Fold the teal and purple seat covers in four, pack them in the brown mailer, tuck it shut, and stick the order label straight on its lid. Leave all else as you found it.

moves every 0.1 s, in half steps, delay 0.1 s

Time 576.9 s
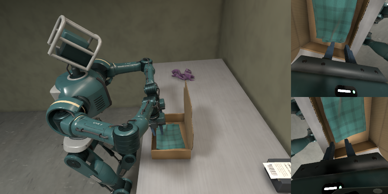C534 R498683426513599499599487492032e472611356 L500683459512599499401513508032e487626534

hold
hold
R505474482500500504540 L508474514502500504540
R511444462501500508540 L518446529501500508540
R516424449501502508540 L525426539500500511540
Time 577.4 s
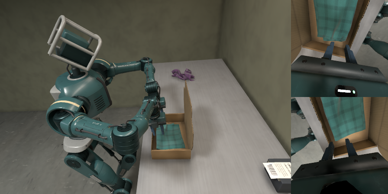C534 R499679424510599499599490493042e472611355 L502679461511599499401511508039e487625535

R516420444500502511540 L526420543500500511540
R516420444500500511540 L526420543502500510540
R515424447500500509540e473468475 L523424540502500510540
R510442458499500507537e483476486 L518442529501502508540
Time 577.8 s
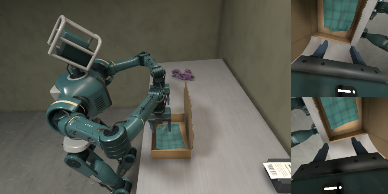C534 R503660411502600500600498492082e464602345 L507660471502600500400502508079e485616542

R506460471499500507500e490486492 L514460522
R504480485e493490494 L508478512501500502500
R502494495
hold
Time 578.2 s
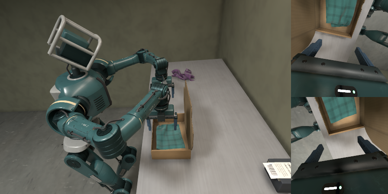C534 R503654407499600500600501492110e462600344 L509654474500600500400500509110e484613543

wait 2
B500501500
B500503500
B501505500
B501506500
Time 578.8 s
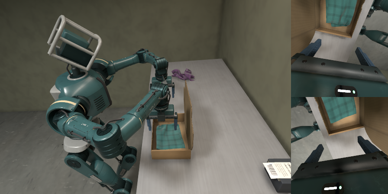C534 R504654407499600500600501492110e462600344 L509654474500600500400500509110e484613543

B501508500
B501510500
B501512500
B501514500
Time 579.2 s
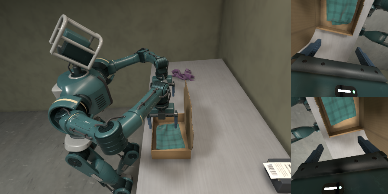C534 R504654411499600500600501492110e463600349 L510654478500600500400500509110e485613548

B501515501
B502517501
B502519500
B502520500
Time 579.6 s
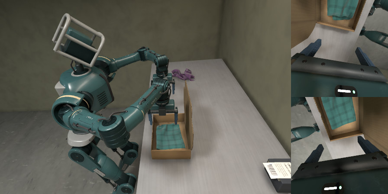C534 R506654417499600500600501492110e464600354 L511654484500600500400500509110e486613553

B502522500
B502524500
B502525500
B503526501
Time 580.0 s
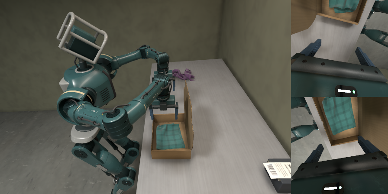C534 R507654426499600500600501492110e466600364 L513654494500600500400500509110e488613563

R500500500 B503528501
B503529500
B503530500
B503531501
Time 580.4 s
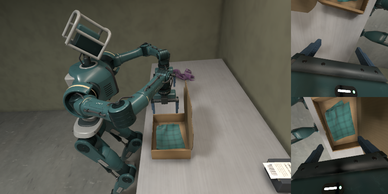C534 R510654441499600500600501492110e469600379 L516654508500600500400500509110e491613578

B503533501
B503534500
B503535500
B503535500
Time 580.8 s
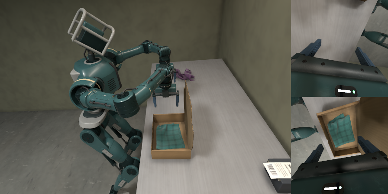C534 R513654455499600500600501492110e472600394 L518654522500600500400500508110e493613593

B504537501
B504538501
B504538501
B503538500
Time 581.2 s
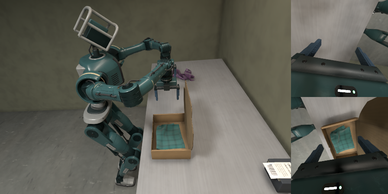C534 R516654469499600500600501493110e475600406 L521654537500600500400500508110e495613605

B503539500
B504540500
B504540501
B504540501
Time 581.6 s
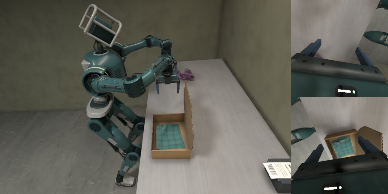C534 R519654489499600500600501493110e479600428 L524654556500600500400500508110e499613627

B504540501
B504541500
B504541500
B504541501
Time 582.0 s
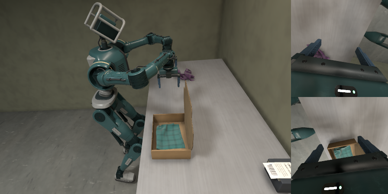C534 R522654504499600500600501493110e481600441 L527654571500600500400500508110e501613640

B504541501
B504540501
B504539500
B504539500
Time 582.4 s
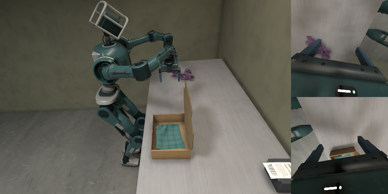C534 R526654522499600500600501493110e485600459 L530654589500600500400500508110e504613658

B503538500
B503538501
B503538501
B504537501
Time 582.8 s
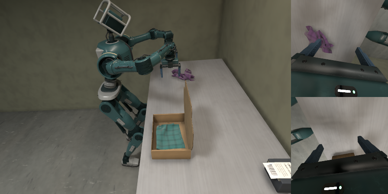C534 R528654539499600500600501493110e488600476 L533654606500600500400500508110e507613675

B504536500
B504535500
B503534500
B503533501
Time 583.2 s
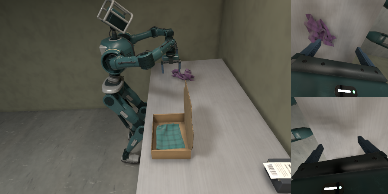C534 R532654555499600500600501493110e491600492 L536654622500600500400500507110e510613691

B503532501
B503530501
B503529500
B503528500
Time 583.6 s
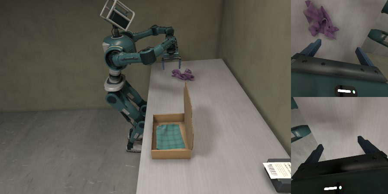C534 R534654571499600500600501493110e494600509 L539654638500600500400500507110e513613708

B502527500
B502526500
B502524500
B502522501
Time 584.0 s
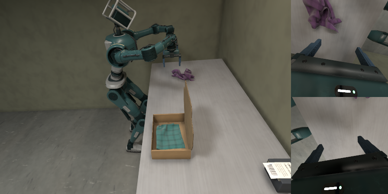C534 R536654581499600500600501493110e496600518 L541654648500600500400500507110e514613717

B502521501
B502519500
B502517500
B502515500
